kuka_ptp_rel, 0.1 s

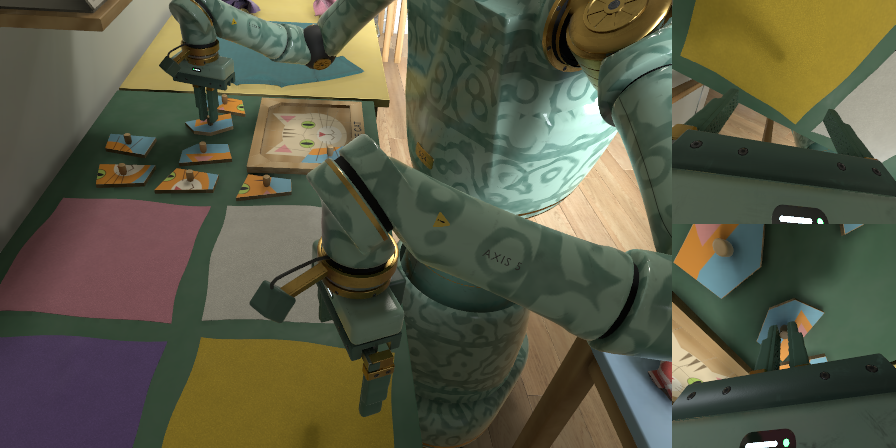R joints 34 30 -11 105 141 165 70, 477 -325 794, 0 -1 -100, 80 -59 1, 11. L joints 53 65 -42 116 118 -125 85, 439 351 864, -1 0 -100, 0 -100 0, 110. Torso joints 250. Base. Camera 581 631 1307, -30 -70 -65, -94 35 5

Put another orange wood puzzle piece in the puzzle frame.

R: PTP_REL {A1 -0.23, A2 0.28, A3 -0.23, A4 0.55, A5 0.50, A6 -0.08, A7 1.31}
R: GRIP(7.1)
